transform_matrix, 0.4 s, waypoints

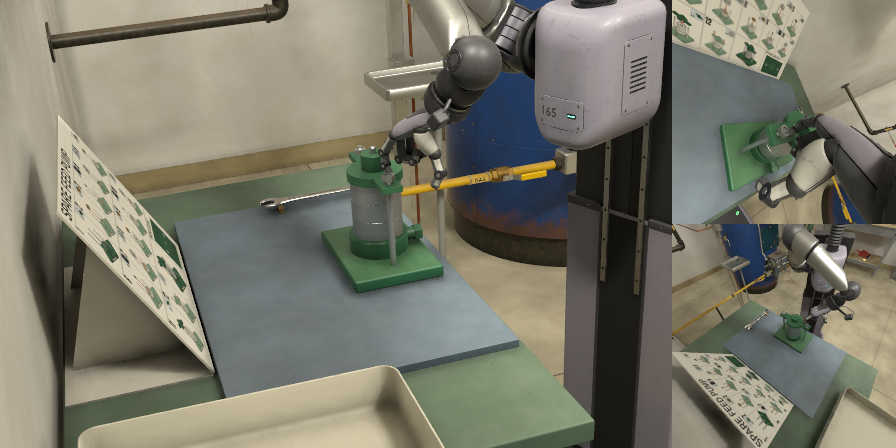R 431 -15 178, 0 0 -100, 21 -98 0, 46, tips 13 1 100, 12 83 100, 5 37 62, -8 34 55. Base. Camera 1228 891 658, -53 -74 -41, -79 61 -8
matrix: 0.978 0.211 0.001 0.431 0.211 -0.978 -0.004 -0.015 0.000 0.004 -1.000 0.178; gripper: 0.046; thumb: 0.013 0.001 0.100; index: 0.012 0.083 0.100; middle: 0.005 0.037 0.062; ring: -0.008 0.034 0.055
base: 0.000 0.000 0.000

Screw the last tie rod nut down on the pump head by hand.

matrix: 0.977 0.212 0.001 0.441 0.212 -0.977 -0.003 0.000 0.000 0.003 -1.000 0.179; gripper: 0.041; index: 0.013 0.073 0.101; middle: 0.005 0.036 0.061; ring: -0.008 0.034 0.056
base: 0.000 0.000 0.001
